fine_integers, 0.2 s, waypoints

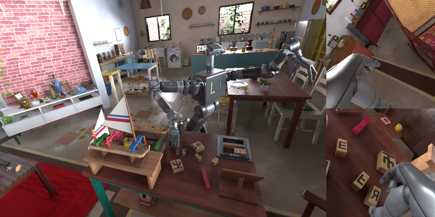R 226 -592 981, 2 -1 -100, 79 -61 3, 35, tips 15 13 124, 15 81 126, 6 44 74, -10 40 66, -21 39 59. L 566 207 1343, 0 0 -100, -100 0 0, 96, tips 15 12 123, 21 -106 124, 4 -106 125, -13 -107 122, -28 -104 102. Base. Camera 891 -1081 1710, -76 47 -45, 56 82 -10
22640,-59189,98068,27982,13821,264,3457,1477,1260,12409,1513,8084,12565,642,4350,7394,-983,4003,6635,-2144,3870,5923,56640,20661,134337,-22221,22205,10,9600,1506,1200,12308,2108,-10565,12424,400,-10618,12530,-1252,-10691,12154,-2812,-10437,10222,0,0,0

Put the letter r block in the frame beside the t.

22758,-59296,96903,27969,13805,263,3434,1464,1264,12409,1516,8028,12565,644,4302,7357,-983,3979,6559,-2124,3860,5917,56660,20631,134330,-22230,22217,25,9600,1506,1200,12308,2108,-10565,12424,400,-10618,12530,-1252,-10691,12154,-2812,-10437,10222,-9,-11,0
